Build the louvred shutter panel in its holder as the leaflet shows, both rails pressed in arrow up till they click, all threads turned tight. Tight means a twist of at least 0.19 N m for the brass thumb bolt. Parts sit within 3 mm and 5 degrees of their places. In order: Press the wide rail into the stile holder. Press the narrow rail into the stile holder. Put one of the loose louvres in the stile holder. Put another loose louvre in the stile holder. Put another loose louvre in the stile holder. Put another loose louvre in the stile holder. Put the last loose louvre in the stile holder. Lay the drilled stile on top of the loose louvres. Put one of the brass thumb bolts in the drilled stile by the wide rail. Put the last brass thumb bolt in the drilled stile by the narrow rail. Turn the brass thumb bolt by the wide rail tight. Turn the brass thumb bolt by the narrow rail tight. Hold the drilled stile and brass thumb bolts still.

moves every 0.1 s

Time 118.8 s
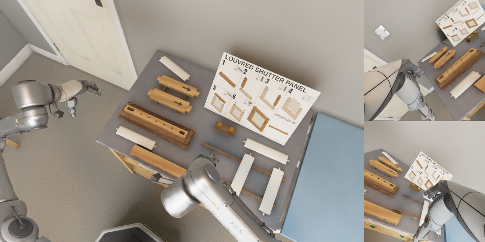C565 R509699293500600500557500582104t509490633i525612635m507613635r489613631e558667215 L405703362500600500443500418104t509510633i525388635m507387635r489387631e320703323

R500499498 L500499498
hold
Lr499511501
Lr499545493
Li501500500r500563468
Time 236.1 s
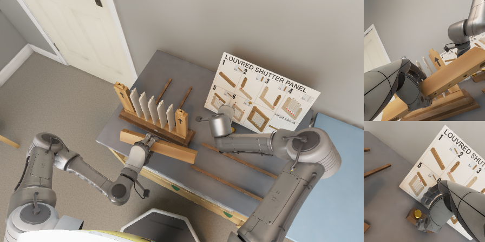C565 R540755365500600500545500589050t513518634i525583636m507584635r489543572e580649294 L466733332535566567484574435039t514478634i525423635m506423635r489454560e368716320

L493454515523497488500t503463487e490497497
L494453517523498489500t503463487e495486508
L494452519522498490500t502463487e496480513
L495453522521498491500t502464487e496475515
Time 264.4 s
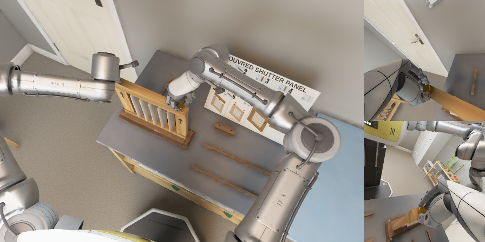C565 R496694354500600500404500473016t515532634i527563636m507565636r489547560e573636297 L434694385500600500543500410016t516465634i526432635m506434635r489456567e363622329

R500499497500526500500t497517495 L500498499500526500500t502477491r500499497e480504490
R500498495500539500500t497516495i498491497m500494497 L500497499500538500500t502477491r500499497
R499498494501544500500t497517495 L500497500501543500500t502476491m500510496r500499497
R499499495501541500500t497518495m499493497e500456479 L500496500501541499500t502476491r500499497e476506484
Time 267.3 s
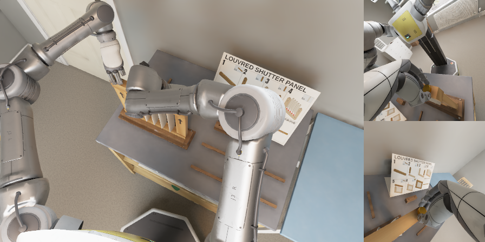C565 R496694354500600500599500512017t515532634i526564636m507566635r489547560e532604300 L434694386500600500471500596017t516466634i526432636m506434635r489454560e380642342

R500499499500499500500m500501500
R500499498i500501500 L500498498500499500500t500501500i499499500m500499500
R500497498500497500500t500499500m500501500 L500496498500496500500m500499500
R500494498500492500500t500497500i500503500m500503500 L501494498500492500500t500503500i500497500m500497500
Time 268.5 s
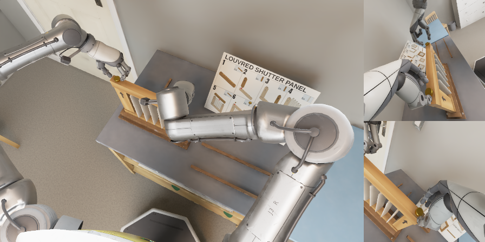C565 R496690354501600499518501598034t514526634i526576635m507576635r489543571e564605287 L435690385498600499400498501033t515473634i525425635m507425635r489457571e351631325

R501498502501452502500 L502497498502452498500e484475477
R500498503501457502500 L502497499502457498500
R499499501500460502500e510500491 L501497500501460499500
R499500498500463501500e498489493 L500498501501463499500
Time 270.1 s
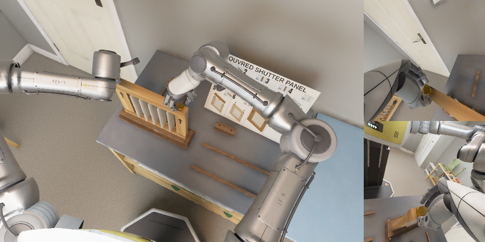C565 R496692354499600500406500467033t515526634i525575635m507575635r489543571e573641298 L434692385500600500549500413032t515473634i525425635m507425635r489457571e366618329

hold
hold
L501500500
R501501499 L500500500
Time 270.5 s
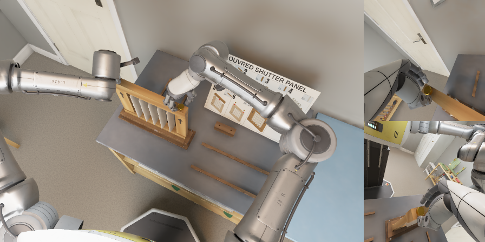C565 R496692354500600500406500467033t515526634i525575635m507575635r489543571e573641298 L434692386500600500549500413032t515473634i525425635m507425635r489457571e366618329

L500500499
hold
hold
R501499499 Lt500501500i500499500
R501502499t501504500i500497500m500496500 L501502499t500497500i500502500m500503500
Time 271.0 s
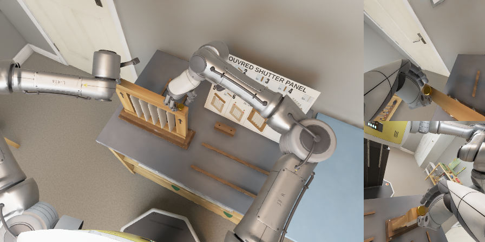C565 R496693354500600500406500467033t515526634i525575635m507575635r489543571e573641298 L434693386500600500549500413033t515474634i525425635m507425635r489457571e366618329

R501504498t501507500i500493500m500493500 L500504499t501494500i500506500m500507500
R500504498t502510500i500490500m500490500 L500503499t502490500i500509500m500510500
R500502499t501504500i500495500m500495500 L500502498t501497500i500509500m500505500
Rt500498500i500495500m500501500 L500501498500501500500t500503500i500504500m500504500
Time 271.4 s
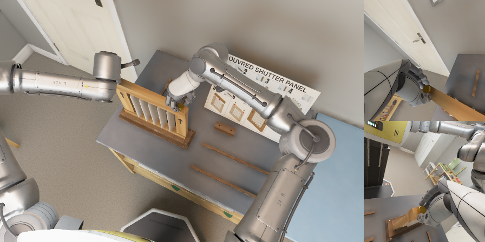C565 R496694354500600500406500467020t516532635i526568636m507568636r489543571e573642298 L434694386500600500549500413020t515469634i526433635m507433635r489457571e366619330

R501501499500501500500t501508498i499496499m500496498r500500499 Lt500496499i500501500m500502499
Rt502518494i499492497m500491496r500500497 Lt501485496i499504498m500506497r500500498
R501501499500501500500t502525491i498488495m499487495 L501500499500501500500t502476493i498509497m499510496r500500497
R501500499500502500500t502524491m499489495r500500497 L501500499500502500500t502475491i498511496m499511495r500500497
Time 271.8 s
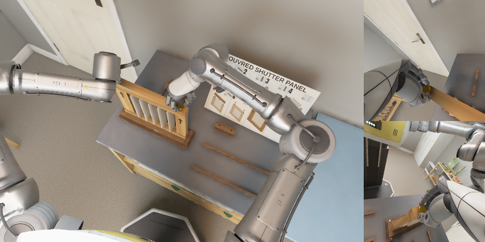C565 R496694354500600500405500469016t516534634i526567635m506567635r489543568e573642298 L434694386500600500547500412017t516467634i525433635m506435635r489457569e366620330

R500500498501505500500t502521493m499489496r500500497 L500499499500505500500t502476492i498512496m499512495r500500497
R500499497501512500500t502523492i498487496r500500497 L500499499500512500500t502476492r500500497
R499499497500521500500t502523492m500489496r500500497e512491489 L500498499500521500500t502476492r500500497
R498499496500534500500t502524491r500501497 L500498499500533500500t501478493i499510497m500509497r500499497e473505486
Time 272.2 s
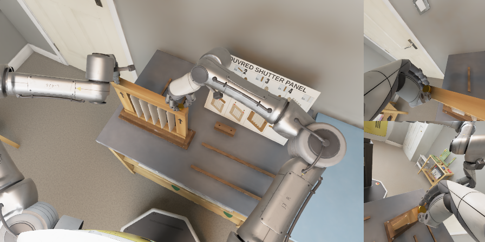C565 R496694354500600500401500486016t516534634i526566635m506566635r489543565e577639295 L434694386500600499530500405016t516467634i525434635m506435634r489457565e361621327

R498498495500543500500t502524491i497488496r500501497 L499498500501543499500t502476491i499511496m500510495r500499497
R498498496501544500500t502524491r500501497e510465478 L500497500501544499500t502476491r500499497
R498498498501541501500t502524491r500501498e499457482 L501497502500541499500t502475491m500510495
R499498499501540501500t502525491 L502496502500539499500t501475491r500499498
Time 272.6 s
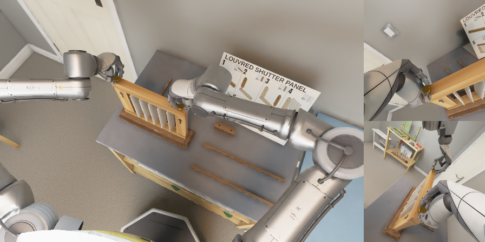C565 R496694354501600499416501554016t516533634i525566635m506566635r489545561e581624285 L434694386499600499461499408016t516467634i526435635m507436634r489455562e349623320

R499498500501539501500t502525491r500502499e499488495 L503496500501539499500t501475491
R500497501501538501500t502525491e504513503 L503497499501539498500t501475491m500510496r500498499
R501497501501539501500t502525491i498489496m500491496 L503497498500539499500t501475491
R501498499501539501500t502525491 L503498497500539500500t501475492e504510508
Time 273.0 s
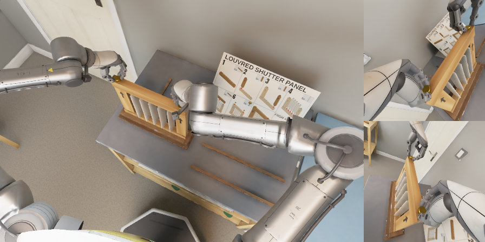C565 R497694355500600499460501592016t516533634i525566635m507566635r489547560e581623285 L434694386499600500416499445016t516467634i526434635m507435635r489453560e346623318

R501498497501541500500t501525491 L502498496500541500500t501475491e504527516
R500499496501546499500t501524491 L502498495499545499500t501475491
R500499497501548499500t501524491 L501499496499548499500t501475491
R500499497500549500500t501524491e459490525 L501499498499549500500t501475491
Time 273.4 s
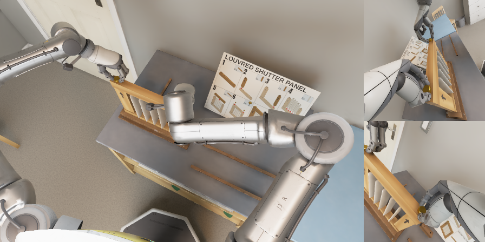C565 R496694354499600500527501596016t516534634i525566635m507566635r489547560e572621292 L434694386500600501401500510016t516467634i526434635m507435635r489453560e350634325

R500499497500550499500t501524491 L501499499499550501500t501475491
R499500497500549499500t501524491m499490495e448485521 L501499499499550501500t501476491e545517531
R499500498500549499500t501524491 L500499499499549501500t501476491m499511495
R500499499500549499500t501524491e453496518 L500499499499549501500t501476491e552508525
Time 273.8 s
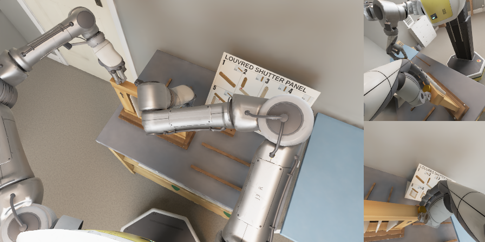C565 R496694354498600501580501560016t516534634i525567635m506566635r489547560e553616300 L434694386501600501427500569016t516466634i526434635m507435635r489453560e366641337

R500500499499543499500t501524491e458494513 L501500500499543502500t501477492
R501500499499533499500t501524491e461488506 L501500500500533502500t501477492
R501500499499521499500t500524491e471488501 L500500499500520502500t501477492
Rt500524491 L499500498500509502500t501477492
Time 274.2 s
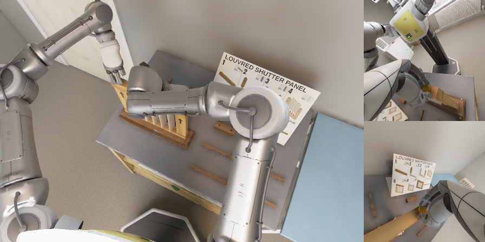C565 R496694354499600500599501512016t516534634i525567635m506566634r489547560e538611303 L434695386502600500471501596016t516466634i526433635m507435635r489453560e379642342

R501500498500502499500t500524491 Lt501477492
R501500499t500524491 Lt501477492
Rt500524491 Lt501477492
Rt500512496i499494498m500495498 Lt500488497i499506499m500506498
R501499499t500499500i500499500m500499500 L499499499t500499500i500500501m500501500
Ri500501500m500501500 Lt500501500i500499500m500499500
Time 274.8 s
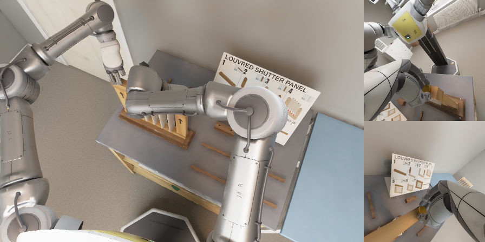C565 R496694354500600500599500512018t516533634i525567635m506566635r489547560e537610303 L434694386501600500472501596018t516467634i526433636m507434635r489453560e380642342

R501499499500499500500 L500499499500499501500
R500498498500498500500t500501500i500501500m500501500 L500498499500497501500t500501499i500499499m500500499
R500496498500496500500t500500499i500502500m500501500 L500496498501495501500m500499500
R500493498500488500500t499496500i500505500m500505500 L500493498501488501500t499504500i500496500m500495500
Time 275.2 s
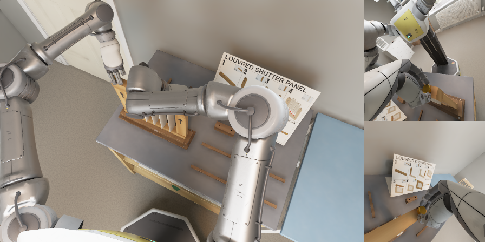C565 R496694354500600500599500515021t515531634i526569635m506568635r489547560e537610303 L434694386500600500468500595021t516468633i527430635m507431635r489453560e379641342

R500490496500476500500t499494500i500507500m500508500r500498505 L500490497500477500500t499505501i499493500m500492500r500502505e486492494
R500491496500464501500i500505500m501507500r500497507 L500490497500465499500i499494500m500492499r500503507e473490488
R501494496501454501500t500498500m501503500r500497507 L501493497500454500500i499498500m500497499r500503507e463489482
R503497497501449501500r500499506 L502496497500448500500t500501500m500501500r500501506
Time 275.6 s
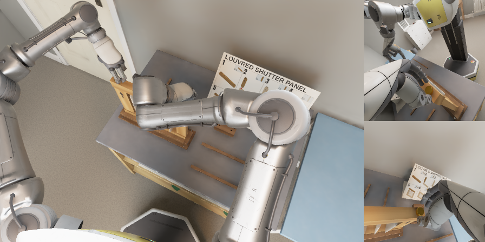C565 R496691354500600500579500561033t515526634i525575635m507576635r489544567e549608298 L434691386499600500426499568033t515473634i526424635m507423635r489456567e367637336

R504498499500447501500e552511481 L502497497501446499500t500501500
R503499501500446501500e551515479 L502497497501446499500m500501501
R502498501500446501500r500500501 L502498497501446499500r500500501
R502498502501449501500e541518479 L502498497501449498500e478477474
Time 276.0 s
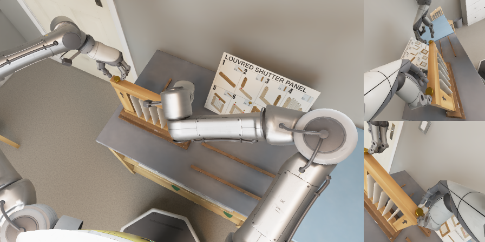C565 R496690354501600499510501600033t515526634i525575635m507575635r489543571e570613289 L434691385498600499400498492033t515474634i525425635m507425636r489456571e350629324

R501498503501454502500 L502497498502454498500
R500498502500458502500 L502498499501457499500e495480486
R498498499500460502500 L501499501501460499500
R498500497500461501500 L499498502502462499500
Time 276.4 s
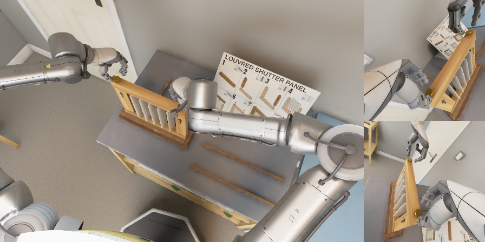C565 R496690355501600500453501588033t515526634i525575635m507575635r489543571e579615283 L435690386499600499421498438033t515474634i525425635m507425636r489456571e347621317

R498500496500463501500 L498499502502462499500
R499500496500462501500e509530509 L498499500501461500500
R501500496500461501500e513555517 L499500497500460500500
R504500498499458501500e504561524 L501501496500457500500
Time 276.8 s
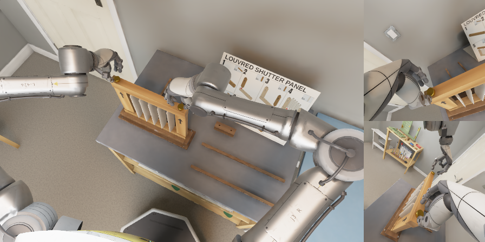C565 R495690353501600501409501541033t515526634i525575635m507575635r489543571e582626285 L433690386501600499475499403033t515474634i525425635m507425636r489456571e350620319

R505501500498452501500 L502501497501452501500
R502503501498452501500 L501503497501453502500e542489523
R500505501499462500500 L501505498500462502500
R499506500499475500500 L501505498500475501500
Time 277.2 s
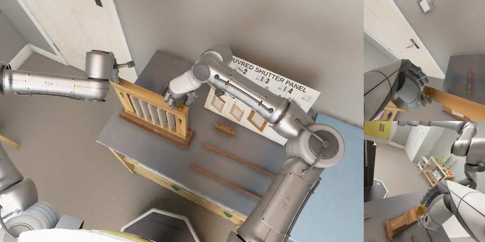C565 R497692355500600501403500477033t515526634i525575635m507575635r489543571e576643296 L434692386501600500540499408033t515474634i525425635m507425636r489456571e364617327

R499503498499488500500 L500502498500488501500
R500500497
hold
hold
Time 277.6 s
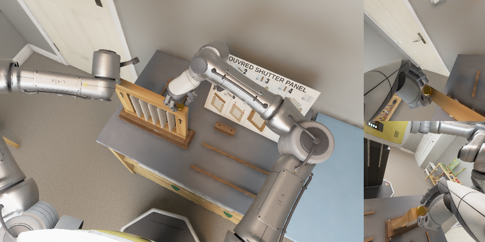C565 R496692354499600500406500467033t515526634i525575635m507575635r489543571e574645298 L434692386501600500549500413033t515474634i525425635m507425636r489456571e367616328

hold
R500502499i500499500 L500502499t500499500m500502500
R500505499t501503500i500495500m500496500 L500505499t501495500i500504500m500506499
R500504499t501507500i500492500m500493500 L501504498500501500500t501492500i500507500
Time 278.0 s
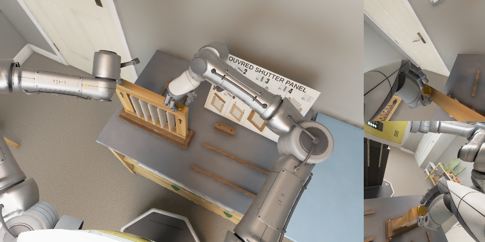C565 R496693354500600500406500467032t515527634i525575635m507575635r489543571e574645298 L434693386500600500549500413032t515473634i525425635m507426636r489456571e367617329

R500502498500501500500t502510501i500495500m500490501 L501502498t501495500i500510500m500505500
Rt500503501i500495500m500496501 Lt500501500i500504500m500504500
R501500498t500498500i500501500m500499500 Li500504500m500504500
Rt501508497i499495498m500496497r500500499 L500500499t501493498i500501499m500501499
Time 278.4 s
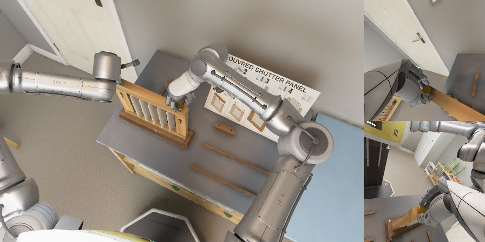C565 R496694354500600500405500468021t515532635i526569636m507568636r489543571e574646298 L434694386500600500548500412021t515470634i526433635m507433635r489456571e367617329

R501500499500501500500t502518494i499490497m500491496r500500497 L500500499500501500500t502484496i499506498m500505497r500500497
R501500499500503500500t502525491i498487496m499488495 L501499499501503500500t502480495i499507498m499507497
R500499498500505500500t502523491r500500497 L500499498501505500500t501483495r500500497
R499499497500512500500t502524491i498488496r500500497e507495494 L499499498500512500500t501482495i498509497m499507497r500500497
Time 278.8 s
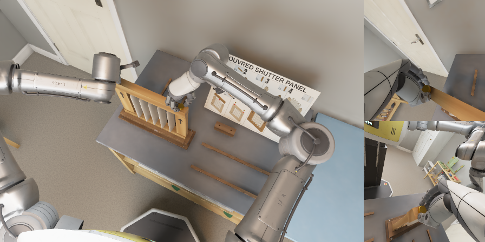C565 R496695354500600500404500472017t516534633i526567635m506566635r489543568e575645298 L434695386500600500544500410017t516467634i526434635m506433635r489456568e365618329

R499498497501521500500t501516495i499491498m500492497r500500497 L499498499500521500500t501482494m500508496r500500497
R498498497501533500500t501517495r500500497 L499498500500533500500t501479493i498510496m500509496r500500497e474506487
R498497497500543500500t501520493i498490497m500491496r500501497 L499497500500543500500t502476492i498511496m500510496r500499497
R498497497500546500500t502523492i498490496m500490496r500501497e514469478 L499496501500546499500t502476491r500499497
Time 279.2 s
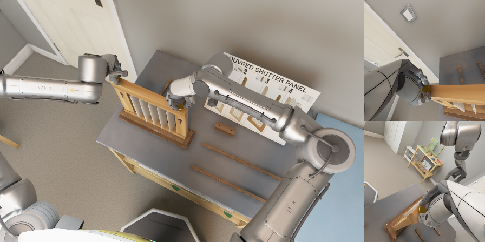C565 R496695354501600500400501510017t516533634i526566635m506566635r489543564e582638290 L434695386499600499508499400017t516467634i525434635m506434634r489456565e355620323

R498498498501544500500t502525491i498489496 L500496502501544499500t501476491r500499497
R499497500501542501500t502525491r500501498 L501496502501543499500t501476491m500509496
R500497501501542501500t502525491 L502496500501543499500t501476491r500499498e494497493
R501497501501541501500t502525491r500501499 L503496499500541499500t501476491
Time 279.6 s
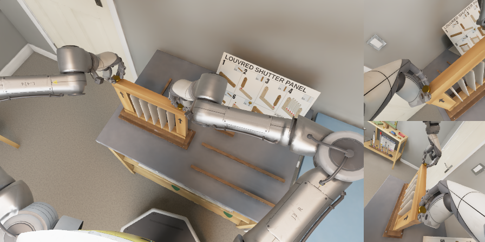C565 R496694355501600499433501574017t516533634i526566635m507566635r489545561e584628285 L434695386499600500438499422016t516467634i525434635m506434634r489455561e347621318

R501497499502540500500t502525491r500502499 L502497498500539499500t501477492i499511496r500498499
R501498498502539500500t502525491 L502497497500539499500t501477492e500519510
R500498497501542500500t502524491 L501498496500542499500t501477492e503532518
R499498497500546500500t502524491m499489495 L501498496500546499500t501477492
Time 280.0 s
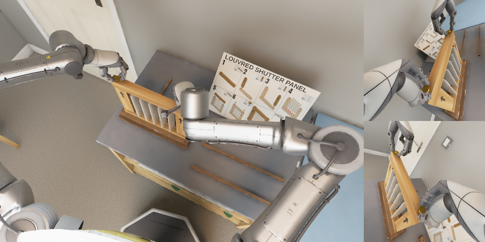C565 R497695355499600500480500598017t516534634i526566635m507566635r489547560e579628289 L434695386499600500407499463016t516466634i526435635m506434634r489453560e347627321

R500499497500548499500t502524491e463490525 L501498498499549499500t500477492
R500499497500549499500t502524491 L501498499499550500500t500477492
R500499497500549499500t502524491e454490525 L501498500499549500500t500477492
R499499497500549498500t502524491 L501499500499549501500t500477492
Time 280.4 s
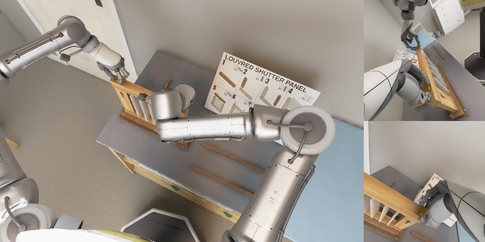C565 R496695354498600500557501582016t516534634i526566635m506566635r489547560e563623299 L434695386501600501410500543016t516466634i526434635m507433634r489453560e358637332

R499499498500549498500t502523492e451490519 L501499499499549501500t500477492e550514528
R499499498499549499500t501523492e445474510 L501499499499548501500t500478492e552507524
R500499499499541499500t501523492e451473505 L501499499500540502500t500478492
R500499499500529499500t501523492e462481502 L501499499500529502500t500478492
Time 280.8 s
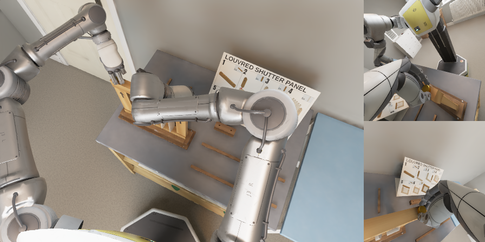C565 R496695354499600500596501527016t516534634i526567635m506566635r489547560e543614303 L434695386502600500457500590016t516466634i526434635m507433635r489453560e376640341

R501499499500517499500t501523492e477490501 L502499499500517502500t500478492
Rt501523492 Lt500478492
Rt501518494i498491497m500492497 L501499499500501501500t500478492
Rt500516495i498492497m500493497 Lt499478492
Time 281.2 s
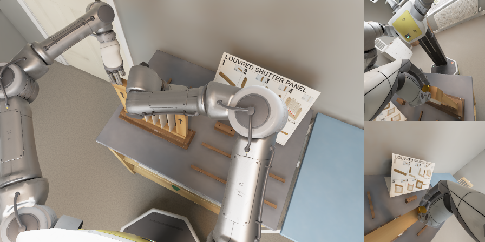C565 R496695354500600500599500512017t516534634i526567635m507566635r489547560e538611303 L434695386501600500471500596016t516466634i526434635m507433635r489453560e380641342

Rt500516495 Lt499478492
Rt500516495 Lt499478492
Rt500516495 Lt499478492
R501499498t500516495 Lt499478492
Rt500516495 Lt499478492
Rt500516495 Lt499478492
Rt500516495 Lt499478492
Rt500516495 Lt499478492
Rt500510498i499495499m500496499 Lt499486496i498507498m500506498
Rt500502500i500499500m500499500 Lt500498500i500501500m500501500
R501498498t500499500i500501500m500501500 L501498498t500501500i500499500m500499500
hold
R500498498500498500500t500500499i500501499m500501499 L501498499500498500500t500500499i500500499m500499499
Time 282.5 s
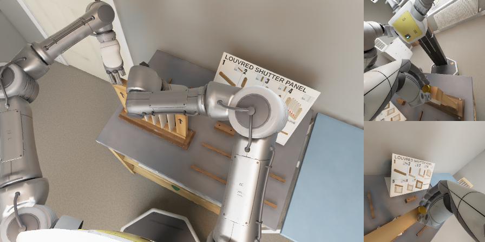C565 R496694354500600500599500512021t515531634i526568635m507568635r489547560e538611303 L434695386500600500471500596020t516468634i526432635m507431635r489453560e380641342

R500496498500496500500t500500499i500501500m500501500 L501496498500496500500t500501500i500499500
R500493497500490500500t499496500i500504500m500504500 L501493498500490500500t499504500i500497500m500496500
R500491496500479500500t499495500i500506500m500506500r500498504 L501490498501479500500t499506500i499493500m500494500r500502504
R501491496500467501500r500499505e524494489 L500490497501467500500t499505500i499493500m500495501r500501505e475491490
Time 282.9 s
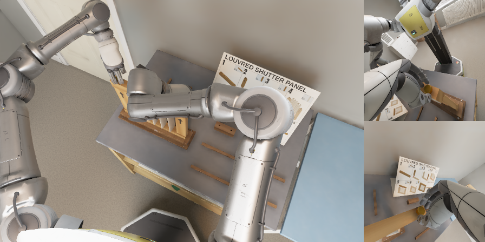C565 R496693354500600500597500524025t515530634i526571635m507571635r489547560e541609301 L434693386500600500460500592025t515470634i526430635m507429635r489453560e376639341

R501493497500456501500m500503500r500499506 L500493497500456500500i499496500r500501506e465488483
R502495497501450501500r500499506 L501495496500449500500r500501506e459487478
R503498499501447501500 L502496497500447499500i500501500r500501505e457487473
R504499500500446501500r500498504 L503497497501446498500r500502504e460485471
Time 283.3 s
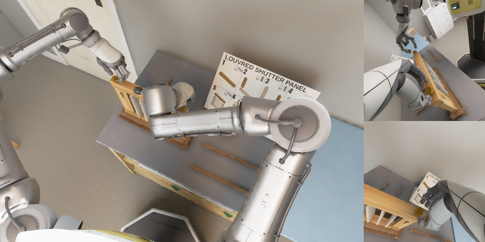C565 R496690353500600500560500580032t515527634i526575635m507575635r489545568e559609294 L434691386498600500411499546033t515474634i525424635m507425635r489455568e359633331

R503499501500447501500 L503498497501446499500
R502498502501449501500e542518479 L502498497501448499500e477476473
R501498502501454502500 L501498499502454499500e488473478
R500498502500458502500 L501498499502459499500
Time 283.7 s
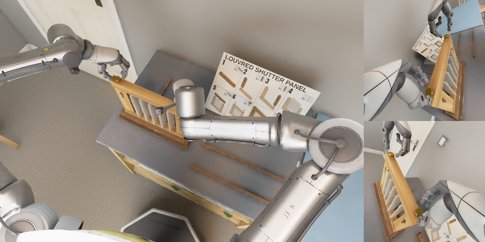C565 R496690354502600500487501599032t515527634i526575635m507575635r489543571e576615285 L435691385498600499405498469033t515474634i526425635m507425635r489457571e348622319

R499499501500460501500 L501498500501460499500
R498500498500461501500 L500498502501461499500
R498500495500461501500 L498498503502461499500
R499500496500461501500e508524507 L498499500502460500500
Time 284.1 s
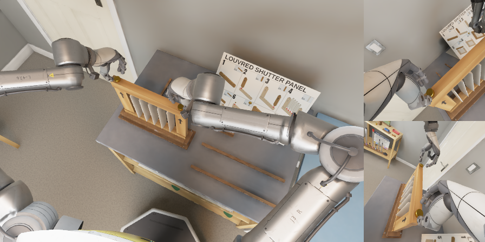C565 R495690354502600500427501568032t515527634i526575635m507575635r489543571e580616282 L435690387500600499445499417033t515474634i526425635m507425635r489457571e348619317

R500500496499461501500e512551516 L498500497501460500500
R503500497499459501500e506560522 L500501497501459500500
R505501500499453501500 L501501497501453501500
R503502501498451501500 L502502497500452501500
